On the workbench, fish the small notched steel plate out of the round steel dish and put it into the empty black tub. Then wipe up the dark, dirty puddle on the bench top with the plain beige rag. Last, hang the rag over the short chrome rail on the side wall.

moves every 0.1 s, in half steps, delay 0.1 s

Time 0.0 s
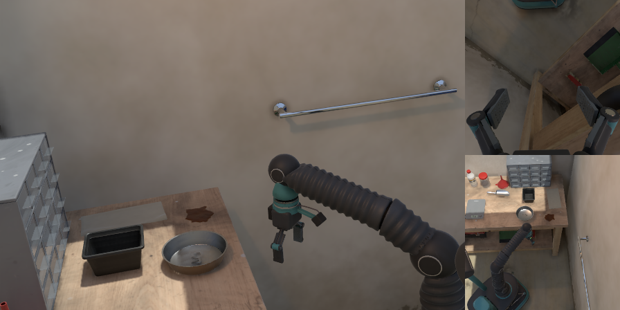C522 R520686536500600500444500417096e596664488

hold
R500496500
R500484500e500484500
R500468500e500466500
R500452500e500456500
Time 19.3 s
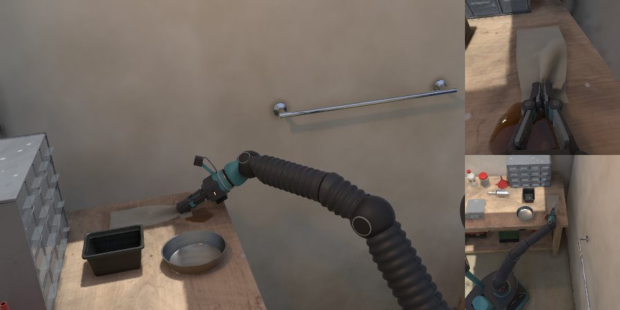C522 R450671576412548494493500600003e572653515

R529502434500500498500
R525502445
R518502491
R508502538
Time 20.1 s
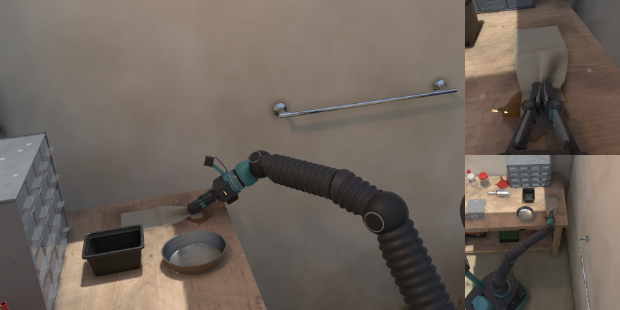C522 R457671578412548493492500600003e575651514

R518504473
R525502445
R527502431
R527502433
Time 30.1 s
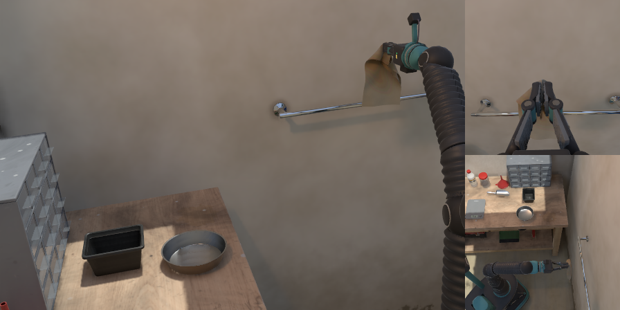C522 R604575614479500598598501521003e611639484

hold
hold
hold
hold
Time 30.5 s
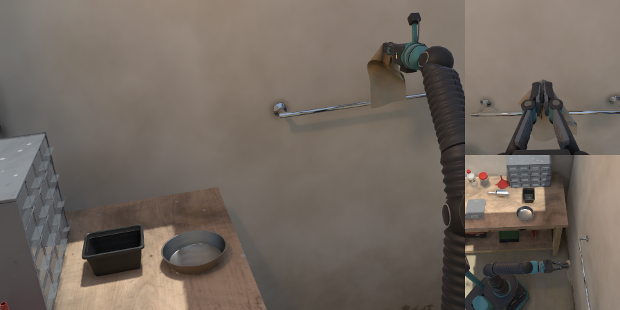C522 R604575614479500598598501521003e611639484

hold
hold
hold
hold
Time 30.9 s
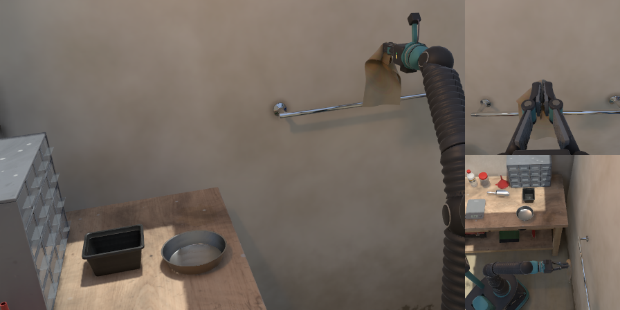C522 R604575614479500598598501521003e611639484

hold
hold
hold
hold
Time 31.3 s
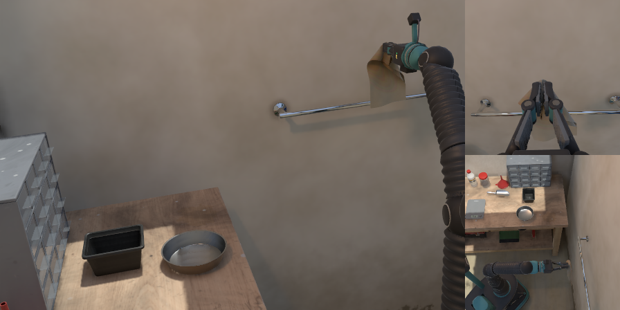C522 R604575614479500598598501521003e611639484

hold
hold
hold
hold
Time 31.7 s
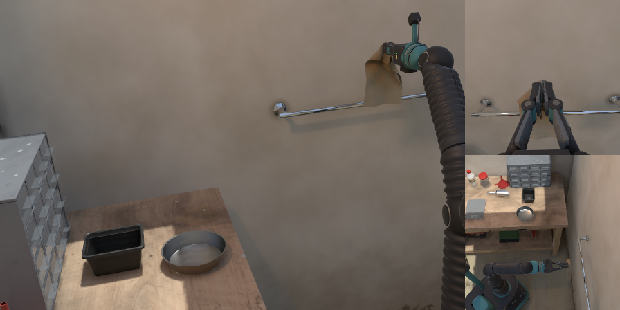C522 R604575614479500598598501521003e611639484

hold
hold
hold
hold
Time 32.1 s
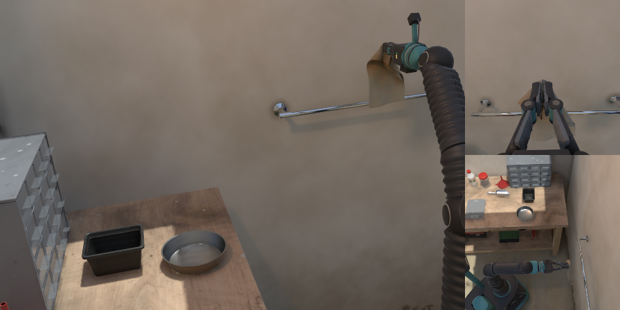C522 R604575614479500598598501521003e611639484

hold
hold
hold
hold
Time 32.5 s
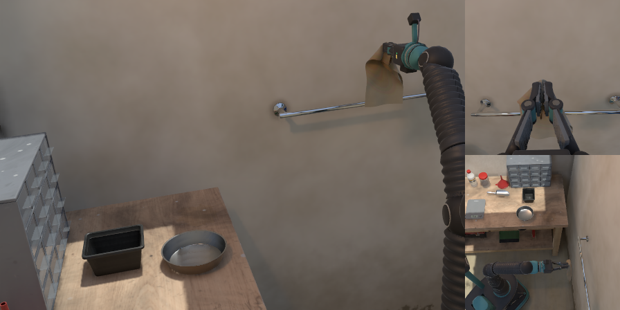C522 R604575614479500598598501521003e611639484

hold
hold
hold
hold
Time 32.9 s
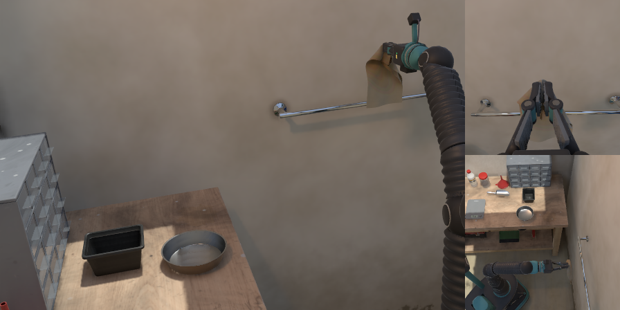C522 R604575614479500598598501521003e611639484

hold
hold
hold
hold
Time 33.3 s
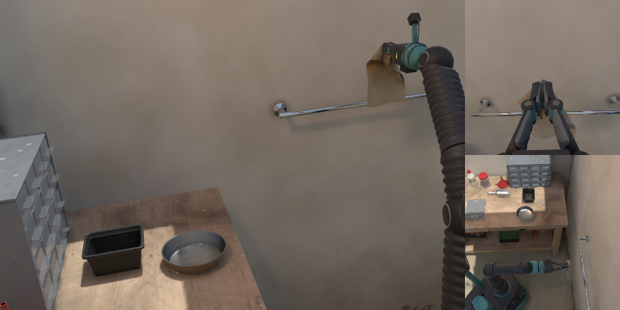C522 R604575614479500598598501521003e611639484

hold
hold
hold
hold
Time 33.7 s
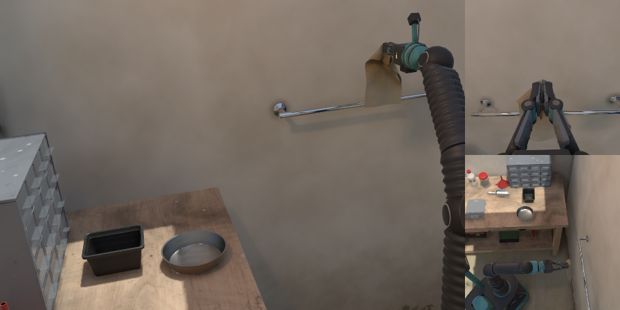C522 R604575614479500598598501521003e611639484

hold
hold
hold
hold
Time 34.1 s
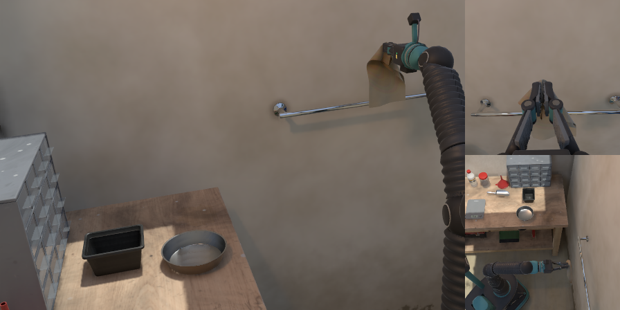C522 R604575614479500598598501521003e611639484

hold
hold
hold
hold
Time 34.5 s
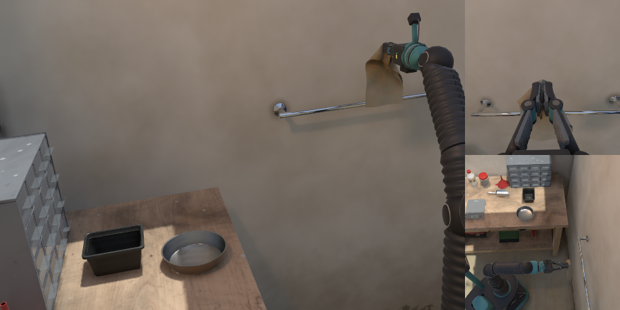C522 R604575614479500598598501521003e611639484

hold
hold
hold
hold
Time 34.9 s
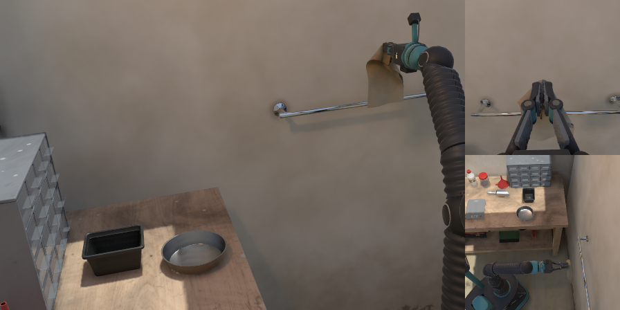C522 R604575614479500598598501521003e611639484

hold
hold
hold
hold
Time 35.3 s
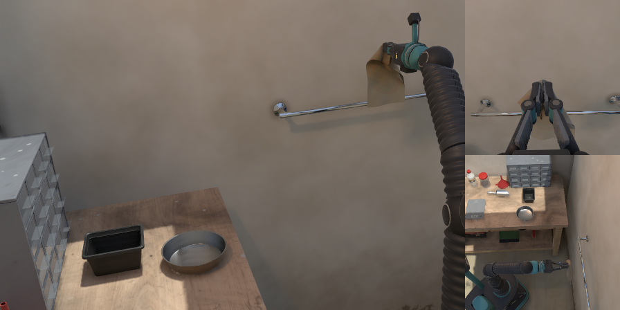C522 R604575614479500598598501521003e611639484

hold
hold
hold
hold
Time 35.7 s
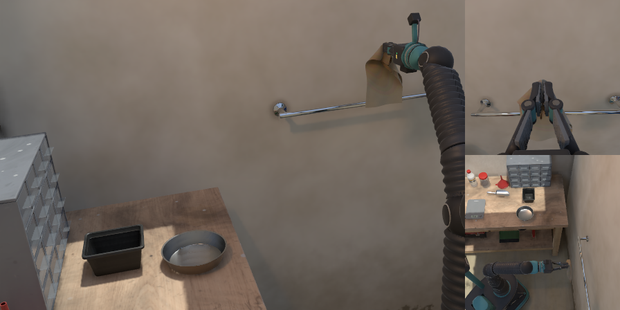C522 R604575614479500598598501521003e611639484

hold
hold
hold
hold
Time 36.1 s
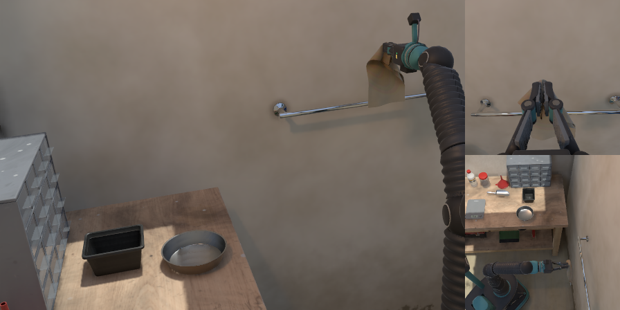C522 R604575614479500598598500521003e611639484

hold
hold
hold
hold
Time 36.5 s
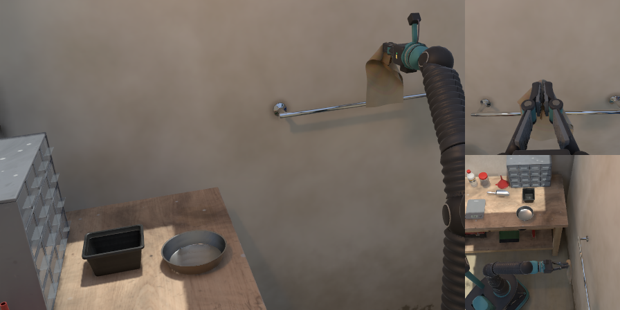C522 R604575614479500598598501521003e611639484

hold
hold
hold
hold
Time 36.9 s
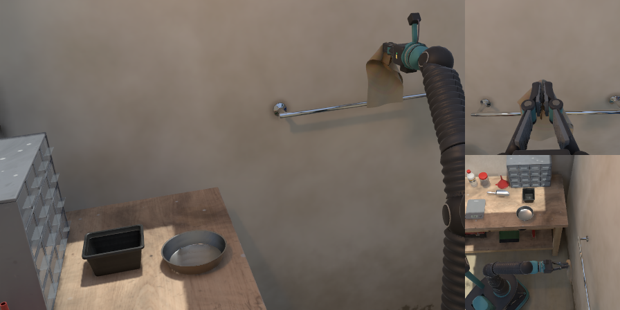C522 R604575614479500598598501521003e611639484

hold
hold
hold
hold
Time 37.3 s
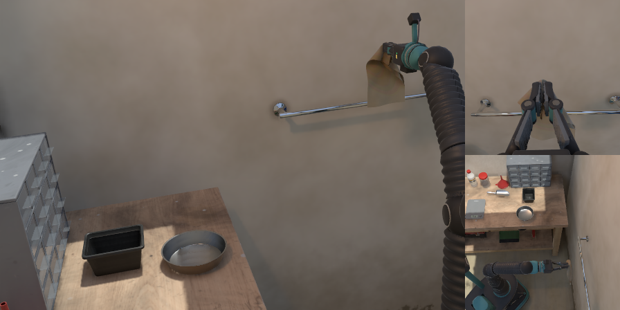C522 R604575614479500598598501521003e611639484

hold
hold
hold
hold
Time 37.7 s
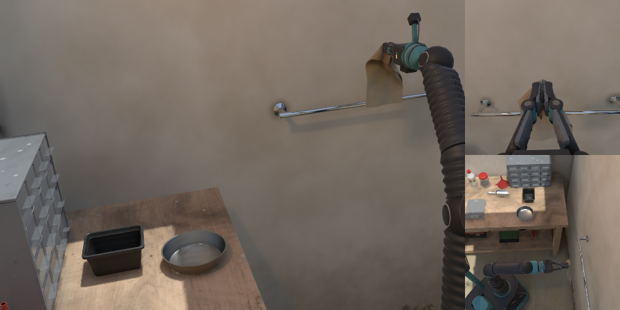C522 R604575614479500598598501521003e611639484

hold
hold
hold
hold
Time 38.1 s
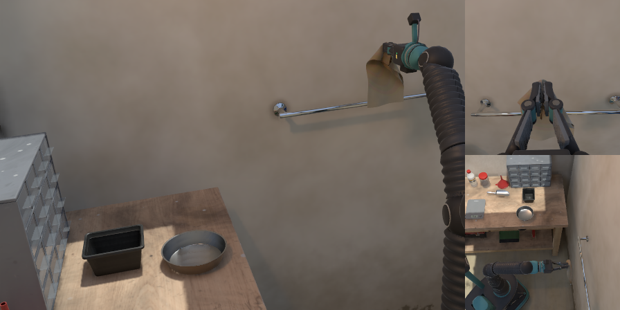C522 R604575614479500598598501521003e611639484

hold
hold
hold
hold
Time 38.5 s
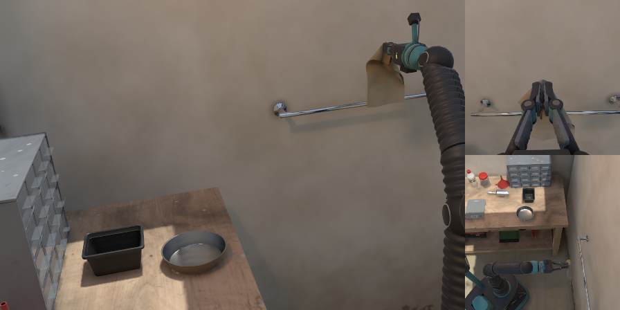C522 R604575614479500598598501521003e611639484

hold
hold
hold
hold
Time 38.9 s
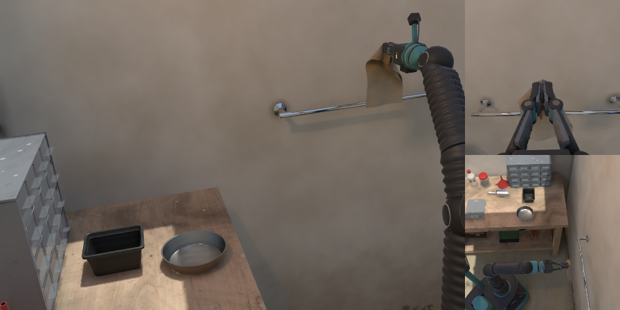C522 R604575614479500598598501521003e611639484

hold
hold
hold
hold
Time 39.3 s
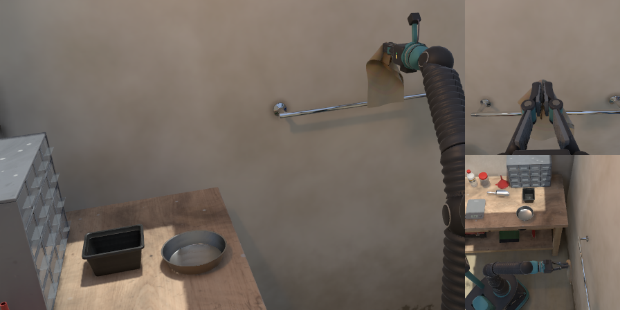C522 R604575614479500598598501521003e611639484

hold
hold
hold
hold
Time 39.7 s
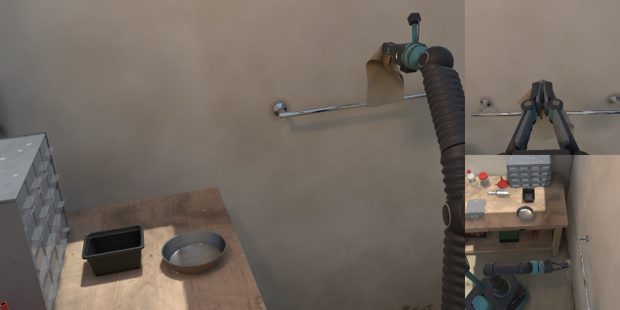C522 R604575614479500598598501521003e611639484

hold
hold
hold
R496490538512502502500
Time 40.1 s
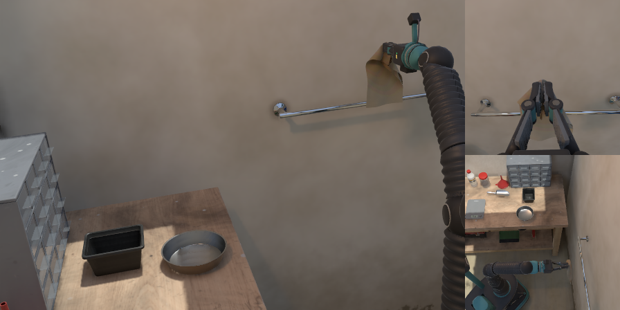C522 R604575614479499598598500521003e611639484

R491484573524502504500
R487490593528502504500
R489490585525502506500
R489498585519502505500
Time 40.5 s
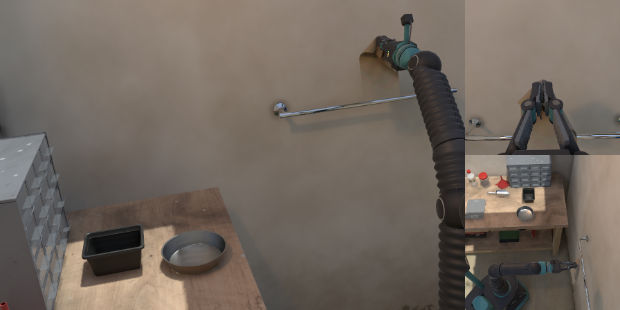C522 R602573631481484597598500519003e611640497

R489504583514502502500
R491516571510502502500
R493530556506500501500
R495548532500500500500
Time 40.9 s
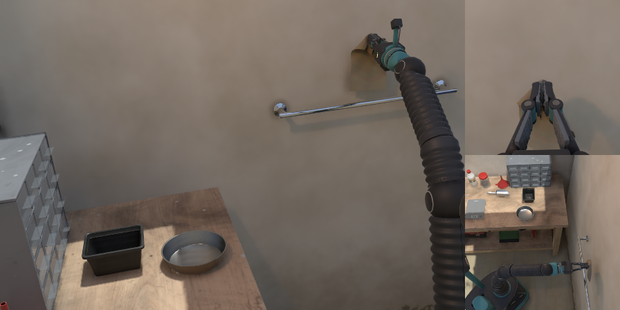C522 R600577647482477595598500519003e611643510

R498566514492500499500
R500574502490500498500
R502578500488500498500
R502580500486500498500
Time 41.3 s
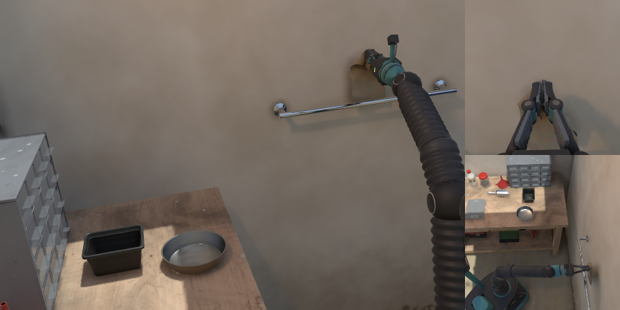C522 R599591648481482597598500519003e611642504

R500580498485500496500
R500584498485500496500
R501580496486500498500
R504568486486500498500
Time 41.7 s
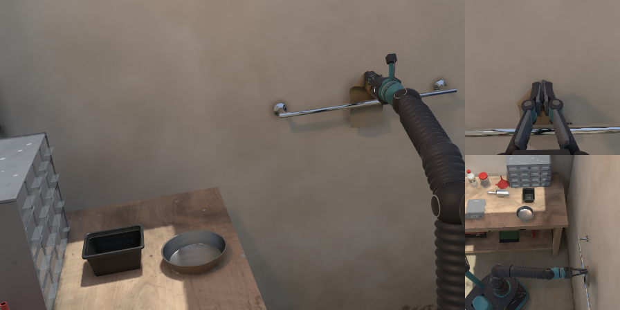C522 R599610647481494598598500519003e611640498

R506552475488500498500
R508540463492500499500
R508534459494500499500
R508532463
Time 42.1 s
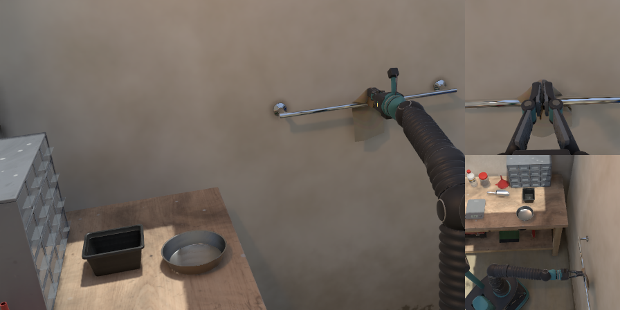C522 R601617640481499598598500519003e611639489

R506538475496500499500
R504544486
R503544494
R502544502
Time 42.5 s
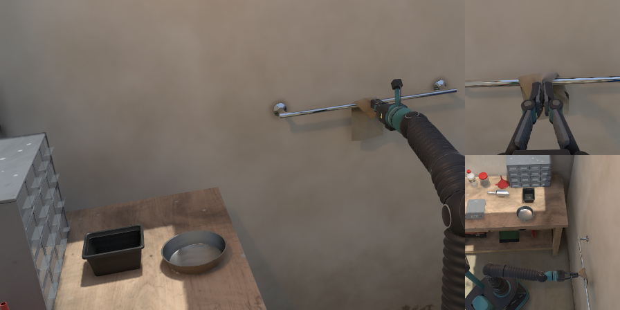C522 R602626636481500598598500519003e611639484

R499542508
R496542512
R496536512
R499522508
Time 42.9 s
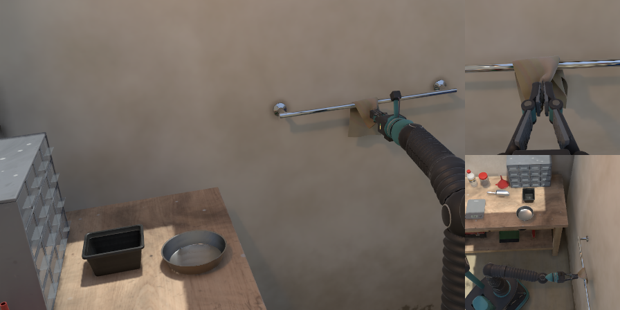C522 R601635639481500598598500519003e611639485

hold
hold
hold
hold
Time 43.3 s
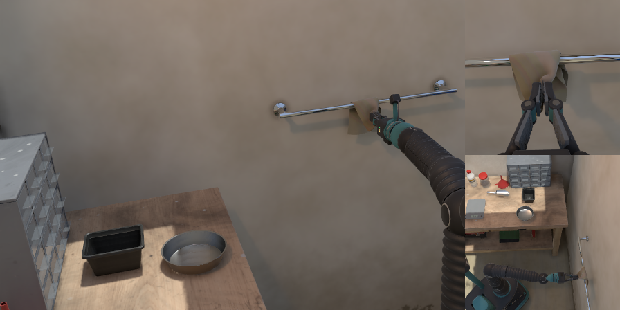C522 R601635639481500598598500519003e611639485

hold
hold
R500500500
hold
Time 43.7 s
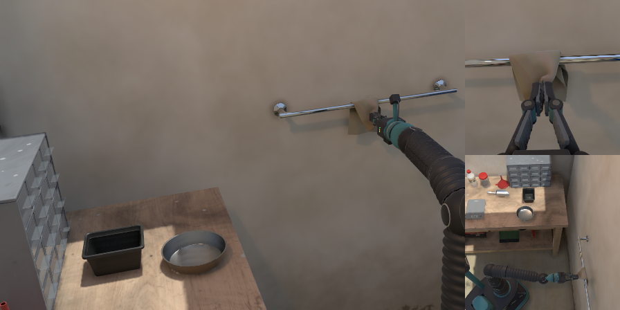C522 R601635639481500598598500519003e611639485

hold
hold
hold
hold
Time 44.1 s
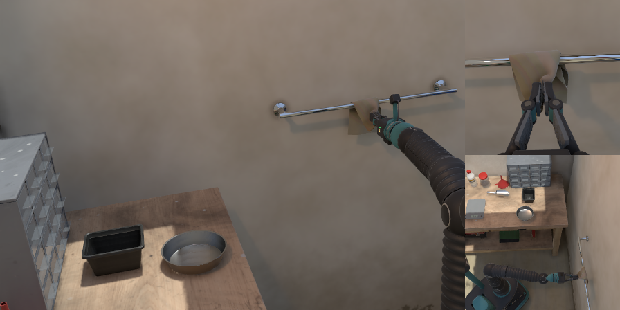C522 R601635639481500598598500519003e611639485

hold
hold
hold
hold
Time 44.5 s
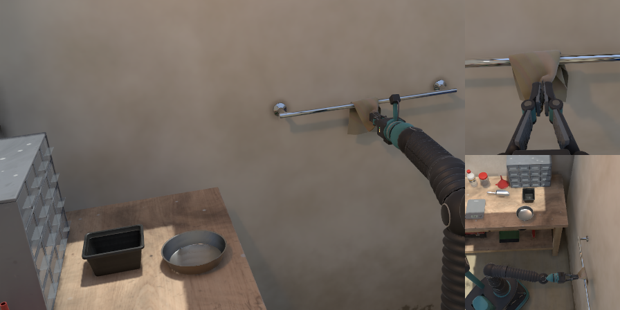C522 R601635639481500598598500519003e611639485

hold
hold
R500500500500500500540
R500500500500500500540
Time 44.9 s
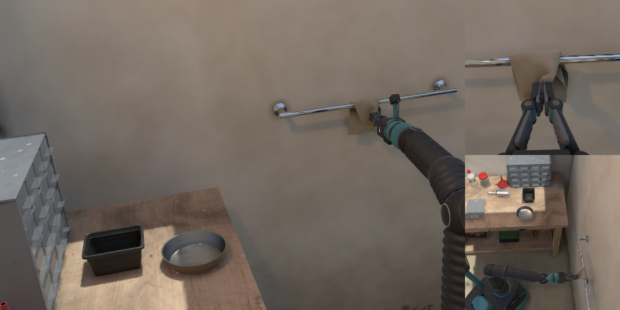C522 R601635639481500598598500519003e611639485

R500500500500502500540
R500500500500502500540
R500500500500500500540
R500500500500500500540
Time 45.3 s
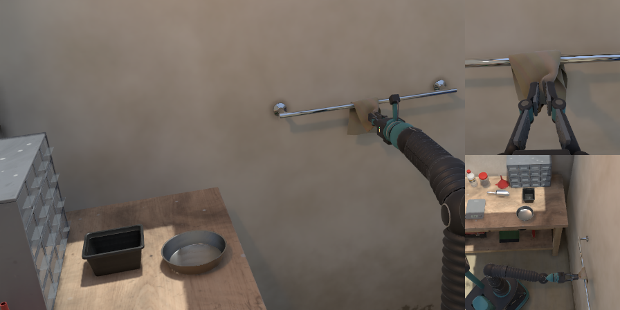C522 R601635639481500598598500519023e611639485

hold
hold
hold
hold
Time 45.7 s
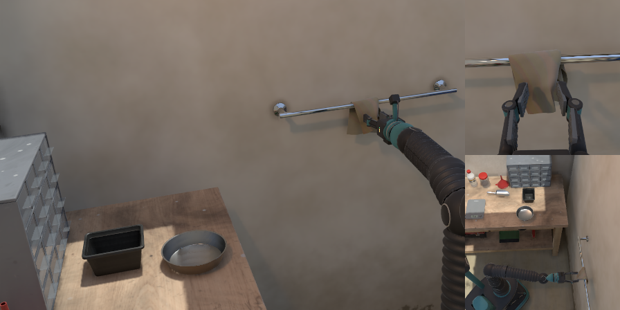C522 R601635639481500598598500519049e611639485

hold
hold
R502500484500500500508
R509498455
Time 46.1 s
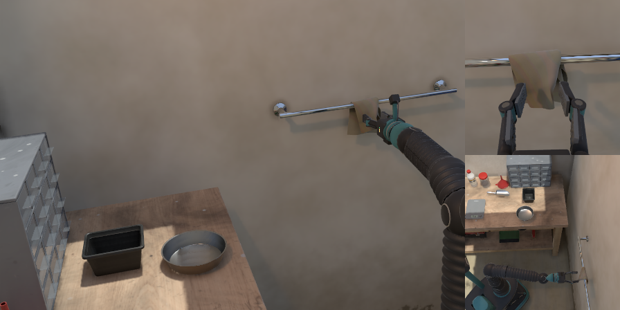C522 R602636636481500598598500519057e611639484

R513496429500500500508
R514498423
R514498423500500500507
R514498423
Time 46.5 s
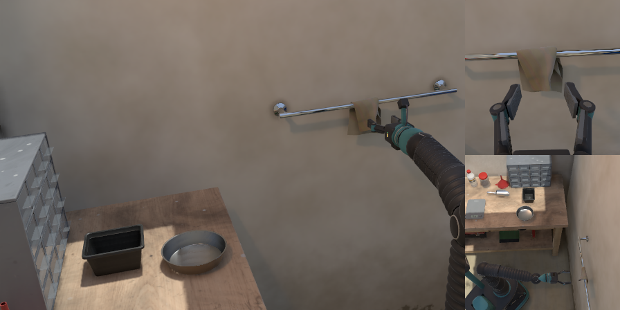C522 R604635622481500598598500519072e610639469

R514500423500500500508
R514500425
R512500439
R505500468
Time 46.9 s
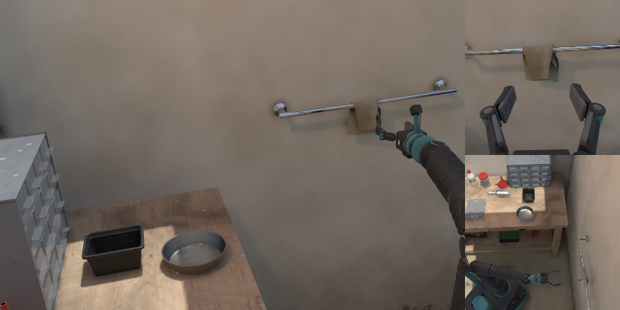C522 R607634605481499598598500519080e608641453

hold
hold
hold
hold
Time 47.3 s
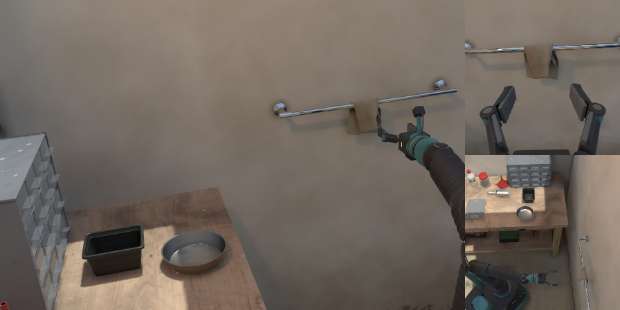C522 R607635606481500598598500519080e608642453

hold
hold
hold
hold
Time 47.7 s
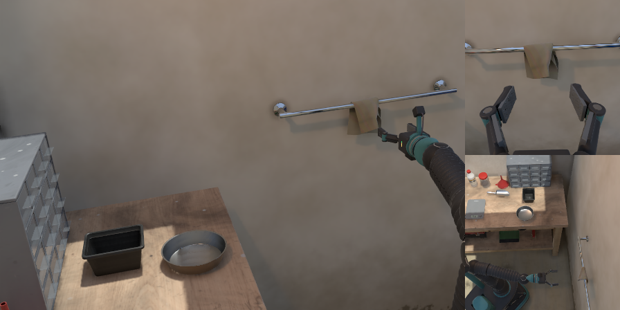C522 R607635606481500598598500519080e608642453

hold
hold
hold
hold
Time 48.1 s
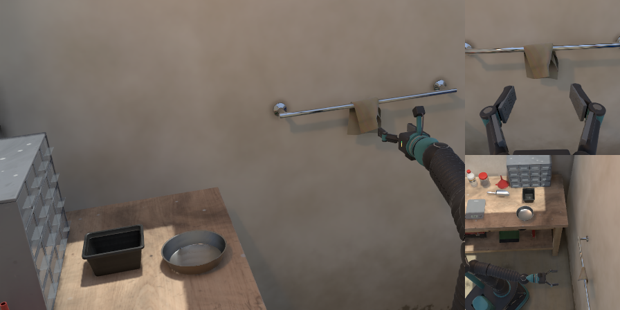C522 R607635606481500598598500519080e608642453

hold
hold
hold
hold
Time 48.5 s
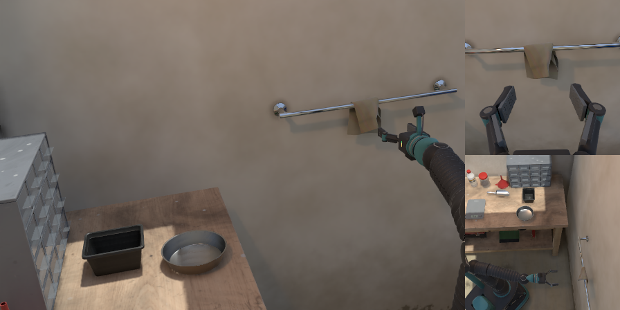C522 R607635606481500598598500519080e608642453

hold
hold
hold
hold
